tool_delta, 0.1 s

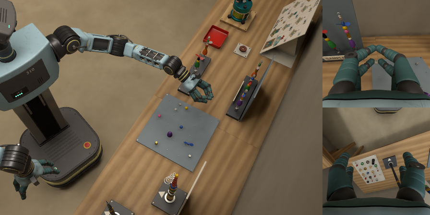R -373 1107 292, 0 100 0, 75 0 66, 112, tips 19 -66 131, 19 66 131, -19 66 131, -19 -66 131. L 273 1278 727, 76 38 -53, -57 -1 -82, 0, tips 19 6 131, 19 -7 131, -19 -11 131, -19 12 131. Base. Camera 2239, 4 88 46, 100 -5 0

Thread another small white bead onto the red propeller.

R500500500 L520463444497501502500t500497499i500504499m500506498r500494498 B500500500
